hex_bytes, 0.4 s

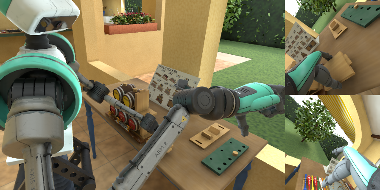R 292 235 375, 66 74 16, 70 -67 25, 96, tips 15 -10 124, 24 103 125, 6 105 126, -10 41 66, -22 39 59. L 104 662 767, -7 99 12, -74 3 -67, 85, tips 15 2 125, 24 -98 126, 6 -97 125, -10 -42 57, -22 -41 51. Base. Camera 712, 1 44 90, 100 -2 0

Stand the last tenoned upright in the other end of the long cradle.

8008008008008008000118008008008008008008008008008008008008008008007F17F97868008008004567F47FA800800800800800800800800800800800800800800800800
